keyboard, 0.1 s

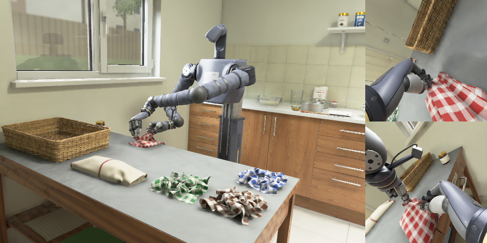R -178 405 1604, -34 26 -90, -94 -2 35, 0, tips 15 36 127, 24 47 125, 6 47 125, -10 43 56, -22 42 51. L -245 403 1494, 7 93 -36, 84 14 52, 0, tips 15 -38 125, 25 -49 125, 7 -52 127, -10 -43 56, -22 -42 51. Base. Camera 463, 1 21 98, 100 -4 0

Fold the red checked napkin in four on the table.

R> d2 r2 s2 L> d2 r2 s1
